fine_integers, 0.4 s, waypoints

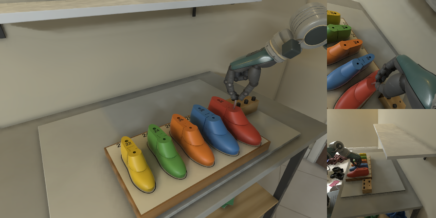R 398 -262 956, 5 0 -100, 97 25 5, 4, tips 15 35 124, 23 53 125, 6 55 125, -10 43 56, -22 41 51. Base. Camera 167 221 1226, 63 -56 -54, -67 -74 -1
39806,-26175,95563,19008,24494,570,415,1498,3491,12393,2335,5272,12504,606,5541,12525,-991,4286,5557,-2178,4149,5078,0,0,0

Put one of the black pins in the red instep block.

39749,-26164,95584,19009,24498,552,763,1498,3380,12392,2329,5511,12496,606,5769,12530,-1012,4271,5556,-2125,4106,5173,-56,10,-7
